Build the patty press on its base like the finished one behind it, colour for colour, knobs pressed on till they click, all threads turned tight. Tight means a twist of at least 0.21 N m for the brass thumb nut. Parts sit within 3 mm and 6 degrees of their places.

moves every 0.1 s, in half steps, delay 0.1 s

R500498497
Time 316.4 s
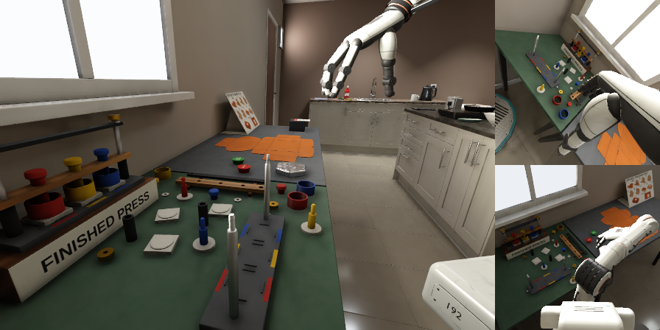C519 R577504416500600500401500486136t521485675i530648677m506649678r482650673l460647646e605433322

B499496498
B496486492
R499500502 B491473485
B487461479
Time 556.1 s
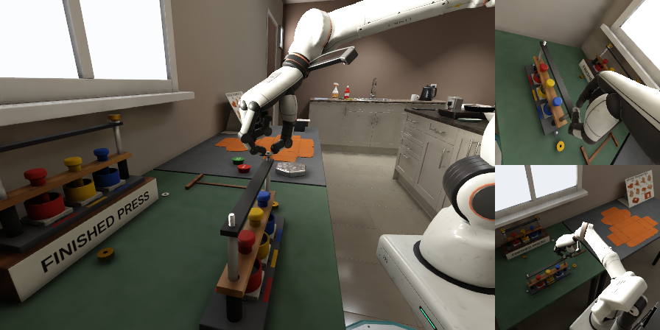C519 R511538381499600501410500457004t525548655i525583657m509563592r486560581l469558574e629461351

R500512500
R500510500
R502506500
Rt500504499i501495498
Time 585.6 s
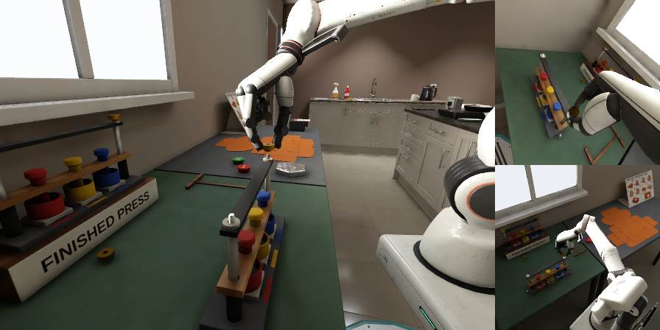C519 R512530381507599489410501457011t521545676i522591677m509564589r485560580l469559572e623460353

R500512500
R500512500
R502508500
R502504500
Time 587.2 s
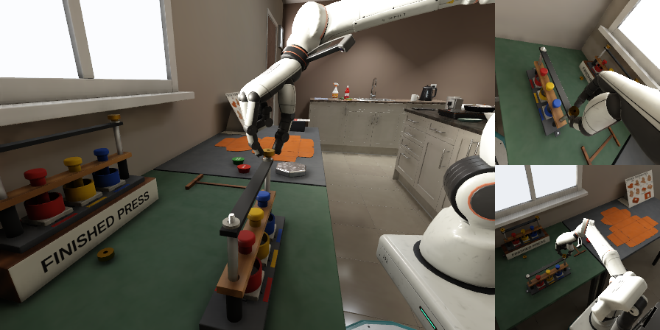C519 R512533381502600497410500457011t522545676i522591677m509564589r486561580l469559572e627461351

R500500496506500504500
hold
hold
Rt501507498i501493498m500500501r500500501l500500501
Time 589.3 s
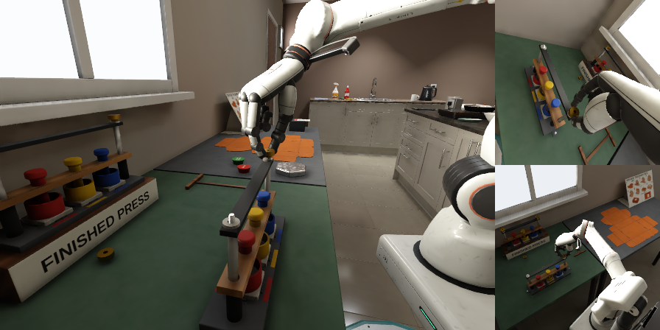C519 R511534381499600501410500457007t513547677i530588677m509563599r486559588l469558579e630461350

Rt511508497i494493498
Rt506500499i496501500
Rt504497500i498504500
Rt502495500i499506500
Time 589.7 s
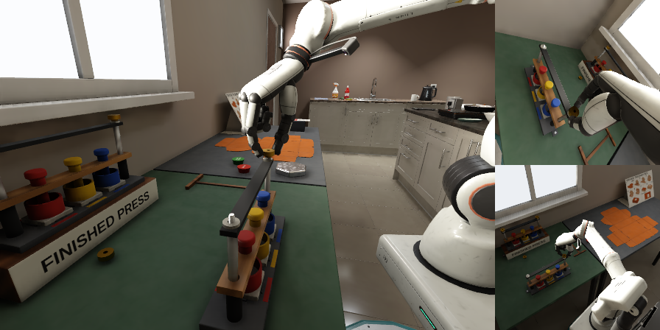C519 R511534381499600501410500457011t522544676i522590677m509563599r486559588l469558580e630461350

Rt499497500i501505500
Rt490499500i508502500
Rt482505500i516496500
Rt480509500i518491500
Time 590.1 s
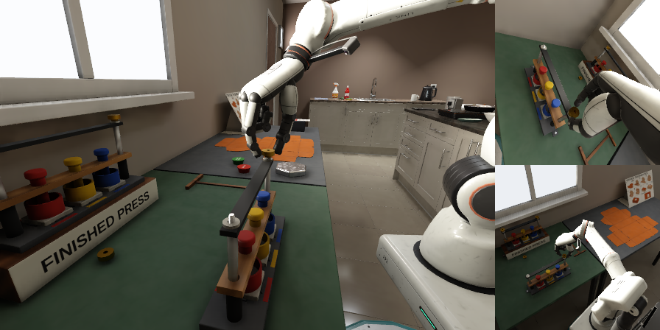C519 R512533381499600501410500457017t517540676i527595677m509563599r486559588l469558580e630461350

Rt487510500i512490500
Rt497510499i503491499
Rt505510499i496491498
Rt508509499i495491498
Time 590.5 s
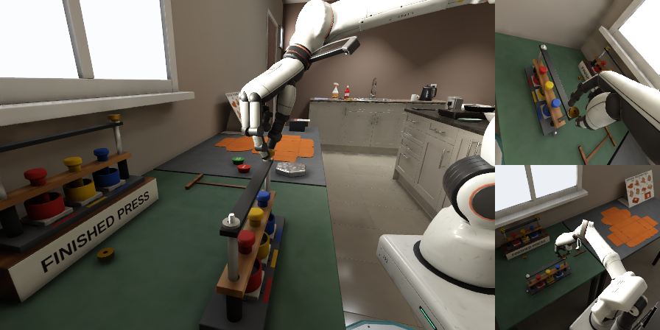C519 R512533381499600501410500457000t502552676i541583677m509563599r486559588l469558580e630461350

Rt508504500i496495499
Rt508503500i496496499
Rt509502499i495497498
Rt510502499i493498498
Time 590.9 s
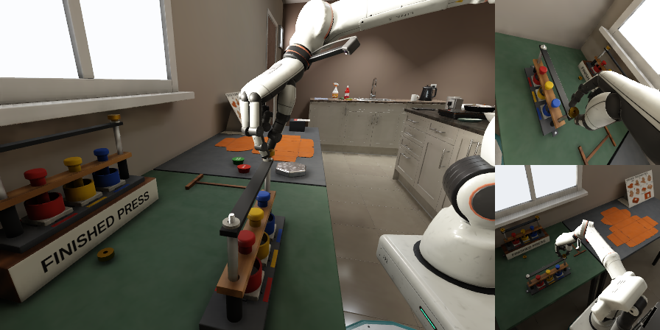C519 R512533381499600501410500457000t505552676i537583677m509563599r486559588l469558580e630461350

Rt512502498i492497497
Rt513504498i491497498
Rt514505498i492495498
Rt513507498i494494498
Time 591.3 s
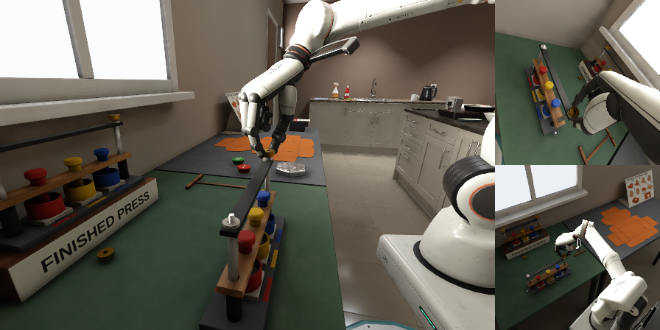C519 R511534381499600501410500457009t513546676i528588677m509563599r486559588l469558580e630461350

Rt511509498
Rt506499500i498503500
Rt504496499i499506500
Rt502496500i499506500
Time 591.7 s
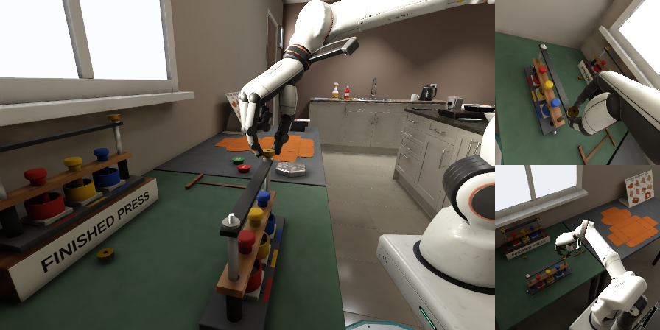C519 R511534381499600501410500457012t521543677i522590677m509563599r486559588l469558580e630461350

Rt495498500i505503500
Rt485502500i513498500
Rt480508500i518493500
Rt483510500i515491500
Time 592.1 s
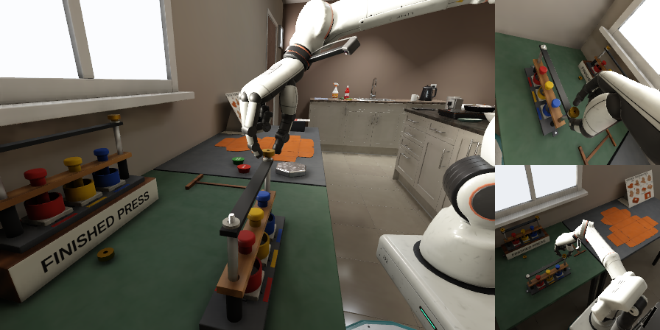C519 R512533381499600501410500457016t513541676i531593677m509563599r486559588l469558580e630461350

Rt493510500i507491500
Rt502510499i499491499
Rt507510499i494490498
Rt508506499i495493498
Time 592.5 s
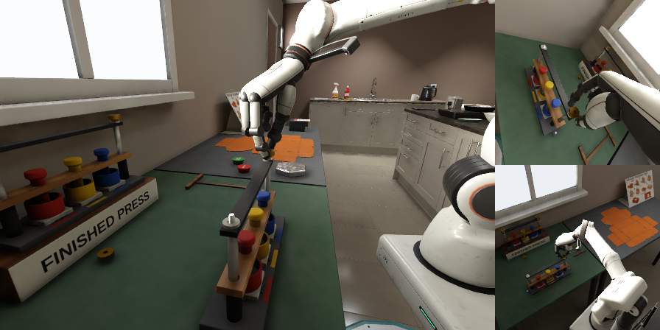C519 R512533381499600501410500457000t503553676i541582677m509563599r486559588l469558580e630461350

Rt508504500i496495498
Rt509503500i495496498
Rt510503499i493497498
Rt512503499i492497498
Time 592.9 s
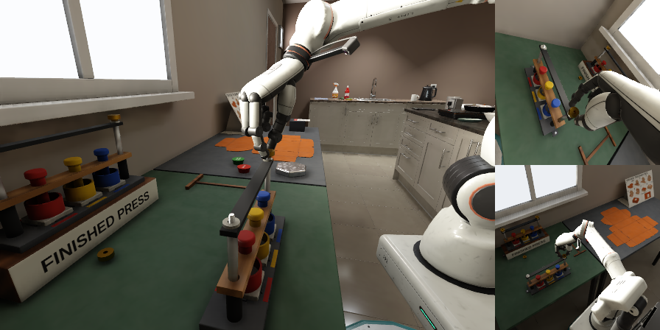C519 R512533381499600501410500457001t506551677i537584677m509563599r486559588l469558580e630461350

Rt513504498i492496498
Rt513505498i492495498
Rt512506497i492494497
Rt511508498
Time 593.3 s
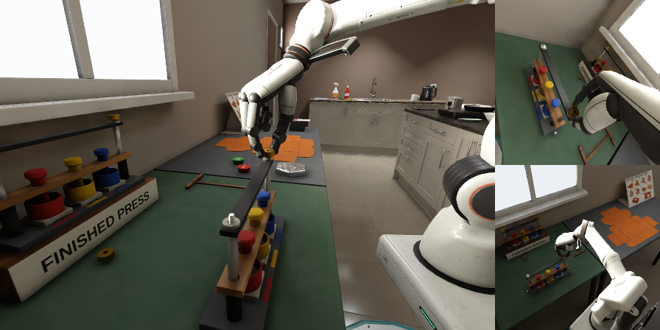C519 R511534381499600501410500457009t516546677i527589677m509563599r486559588l469558580e630461350

Rt506499500i496502500
Rt503497500i498505501
Rt502495499i499506500
Rt497497500i502504500
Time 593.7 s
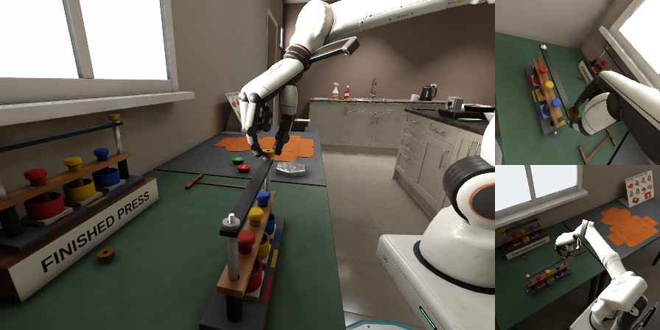C519 R512534381499600501410500457014t523542677i521592677m510563599r486559588l469558580e630461350

Rt489500500i510501500
Rt482506500i517495500
Rt481510500i518491500
Rt489510499i511490499
